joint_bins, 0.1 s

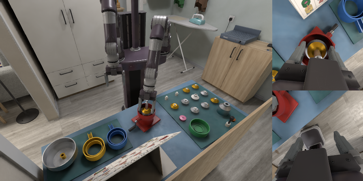R joints 12 -11 34 129 0 20 0, 310 -245 211, 14 -3 -99, -21 -98 0, 94. L joints -34 45 13 92 -2 7 2, 499 -102 115, 35 -22 -91, -55 -83 0, 70. Torso joints 701. Base. Camera 1025 -317 740, -74 21 -64, 29 96 -1

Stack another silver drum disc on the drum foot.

128 128 128 128 128 128 128 255 128 128 128 129 127 128 129 190 128 128 128 128
